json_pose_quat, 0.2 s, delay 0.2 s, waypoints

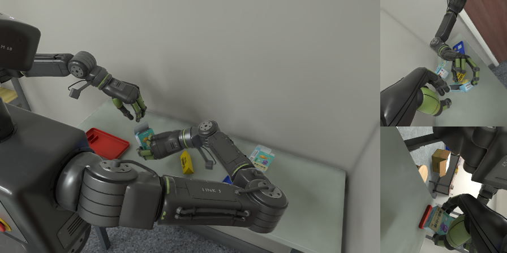R 390 -81 90, 36 80 -48, -91 41 0, 51, tips 15 14 124, 24 80 126, 6 80 126, -10 43 56, -22 42 51. L 416 -11 173, 16 -18 -97, -14 97 -20, 12, tips 15 -33 124, 24 -60 125, 6 -60 126, -10 -40 66, -22 -39 59. Base. Camera -195 -481 773, 70 31 -65, 42 -91 1
{"right": {"position": [0.390, -0.081, 0.090], "rotation": [0.428, -0.468, 0.721, 0.279], "gripper": 0.051, "thumb": [0.015, 0.014, 0.124], "index": [0.024, 0.080, 0.126], "middle": [0.006, 0.080, 0.126], "ring": [-0.010, 0.043, 0.056], "little": [-0.022, 0.042, 0.051]}, "left": {"position": [0.416, -0.011, 0.173], "rotation": [0.072, -0.078, 0.990, -0.098], "gripper": 0.012, "thumb": [0.015, -0.033, 0.124], "index": [0.024, -0.060, 0.125], "middle": [0.006, -0.060, 0.126], "ring": [-0.010, -0.040, 0.066], "little": [-0.022, -0.039, 0.059]}, "base": [0.000, 0.000, 0.000]}

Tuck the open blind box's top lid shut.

{"right": {"position": [0.390, -0.080, 0.090], "rotation": [0.426, -0.466, 0.724, 0.278], "gripper": 0.037, "thumb": [0.016, 0.031, 0.121], "index": [0.023, 0.070, 0.124], "middle": [0.007, 0.072, 0.123]}, "left": {"position": [0.428, 0.011, 0.148], "rotation": [0.076, -0.077, 0.990, -0.086], "little": [-0.021, -0.039, 0.059]}, "base": [-0.001, 0.000, -0.001]}
